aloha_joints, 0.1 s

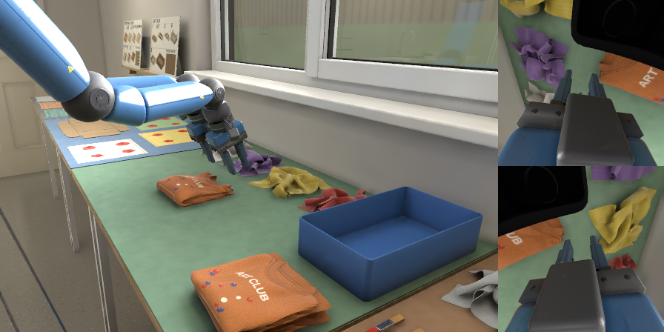R joints -16 31 61 -5 -71 -73, 679 -66 861, 37 2 -93, 93 0 37, 35. L joints -17 31 60 -6 -70 -73, 679 57 861, 37 -2 -93, -93 0 -37, 35. Torso joints 723. Base. Camera 140 -965 1209, 51 80 -32, 84 -54 0
[-0.291, 0.546, 1.054, -0.098, -1.228, -1.270, 0.37, -0.276, 0.539, 1.065, -0.091, -1.236, -1.282, 0.37, 0.723, 0.000, 0.000, 0.000]

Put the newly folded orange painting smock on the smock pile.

[-0.292, 0.531, 1.082, -0.097, -1.233, -1.269, 0.40, -0.278, 0.529, 1.086, -0.092, -1.246, -1.281, 0.40, 0.723, 0.000, 0.000, 0.000]
